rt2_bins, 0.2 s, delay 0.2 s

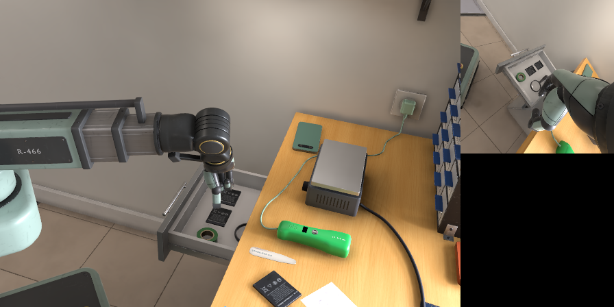R 518 -198 306, 1 -29 -96, 46 85 -26, 18, tips 17 24 106, 17 71 107, 6 43 75, -10 40 66. Camera 149 -920 1017, 39 72 -58, 89 -45 5

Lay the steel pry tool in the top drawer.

0 139 96 122 149 131 110 206 128 128 128 128 128 128 128 128 128 128 128 128
